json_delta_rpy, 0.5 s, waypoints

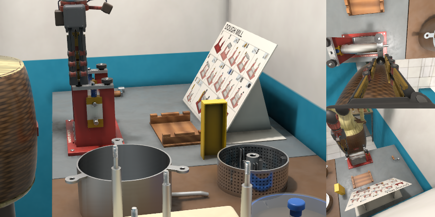R 307 -103 202, 0 0 -100, -13 -99 0, 27. Camera 126 -1412 523, 28 91 -30, 95 -30 -1

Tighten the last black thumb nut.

{"arm": {"position": {"x": -0.8, "y": -1.2, "z": 0.2}, "rotation": {"roll": 0.0, "pitch": 0.1, "yaw": -0.4}, "grip": 0.30}}
